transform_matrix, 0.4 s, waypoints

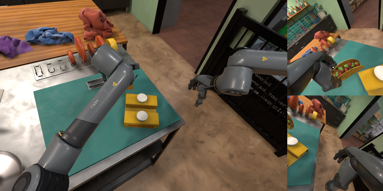R 510 -223 154, -1 1 -100, 95 -30 -1, 72, tips 17 2 123, 28 91 125, 6 91 124, -17 91 121. L 673 91 141, -4 -5 -100, -100 8 4, 30, tips 17 -23 123, 25 -69 125, 6 -69 124, -14 -63 121. Base. Camera 218 181 636, 55 -30 -78, -33 -94 13
right matrix: 0.305 0.952 -0.005 0.510 0.952 -0.305 0.008 -0.223 0.006 -0.007 -1.000 0.154; gripper: 0.072; thumb: 0.017 0.002 0.123; index: 0.028 0.091 0.125; middle: 0.006 0.091 0.124; ring: -0.017 0.091 0.121
left matrix: -0.076 -0.996 -0.041 0.673 -0.996 0.078 -0.047 0.091 0.050 0.037 -0.998 0.141; gripper: 0.030; thumb: 0.017 -0.023 0.123; index: 0.025 -0.069 0.125; middle: 0.006 -0.069 0.124; ring: -0.014 -0.063 0.121
base: 0.000 0.000 0.000

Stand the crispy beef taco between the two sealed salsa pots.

right matrix: 0.305 0.952 -0.004 0.510 0.952 -0.305 0.007 -0.223 0.006 -0.006 -1.000 0.154; gripper: 0.073; thumb: 0.017 0.002 0.124; index: 0.028 0.092 0.124; middle: 0.006 0.092 0.124; ring: -0.016 0.091 0.121
left matrix: -0.313 -0.948 -0.060 0.579 -0.948 0.316 -0.036 0.014 0.053 0.046 -0.998 0.133; gripper: 0.015; thumb: 0.018 -0.032 0.121; index: 0.025 -0.064 0.123; middle: 0.006 -0.065 0.123; ring: -0.014 -0.064 0.121
